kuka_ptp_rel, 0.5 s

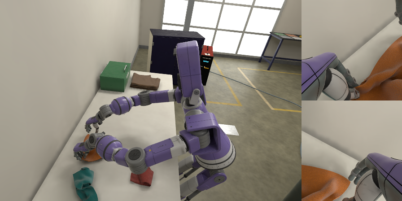R joints 94 18 -73 61 36 -66 59, 695 -104 52, 0 0 -100, 98 -20 0, 40, tips 15 20 124, 21 74 126, 4 74 125, -13 75 122. L joints 98 25 -84 65 48 -48 44, 692 103 41, 5 -1 -100, -99 15 -5, 0, tips 16 -34 125, 22 -49 125, 8 -50 126, -13 -47 121. Torso joints 419. Base. Camera 318 872 991, -1 -84 -54, -99 -5 9

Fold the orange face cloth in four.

R: PTP_REL {A1 0.07, A2 -7.81, A3 -0.02, A4 -11.77, A5 -4.05, A6 -1.06, A7 7.24}
R: GRIP(39.7)
L: PTP_REL {A1 0.06, A2 0.72, A3 0.21, A4 -1.01, A5 5.08, A6 2.99, A7 -8.82}
L: GRIP(0.0)
